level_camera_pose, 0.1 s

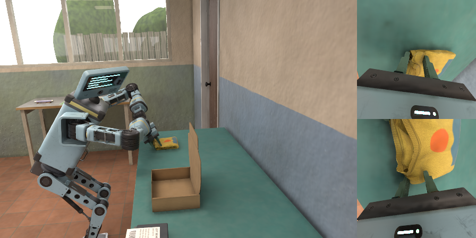R -165 666 1710, 45 87 22, 86 -49 17, 36. L -193 669 1837, 47 88 3, 87 -46 19, 35. Base. Camera 693, -1 27 96, 100 3 0
R459667678545587522586451517036 L452667709547588503587454519035 B500500500

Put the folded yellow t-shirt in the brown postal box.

R459667678535592520590462519036 L452668709537593500591464519035
